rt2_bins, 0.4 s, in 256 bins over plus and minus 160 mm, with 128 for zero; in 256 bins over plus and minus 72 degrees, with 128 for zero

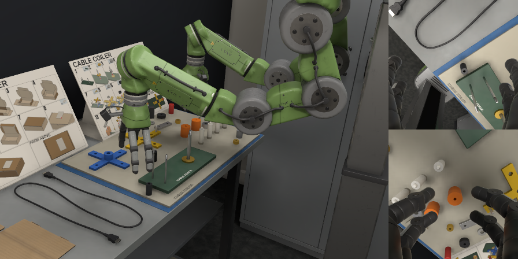R 486 -156 145, 0 1 -100, 68 73 0, 45, tips 18 -30 146, 18 31 146, -18 31 146, -18 -31 147. L 455 299 159, 0 0 -100, 71 -71 0, 126, tips 18 74 147, 18 -74 147, -18 -74 147, -18 74 147. Base. Camera -95 1259 737, 34 -85 -41, -91 -40 7

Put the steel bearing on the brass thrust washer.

0 129 51 106 128 128 90 163 128 128 128 128 128 128 128 128 128 128 128 128 128 128 128 128 128 128 0 128 128 128 128 128 128 128 128 128 128 128 128 128 128 128
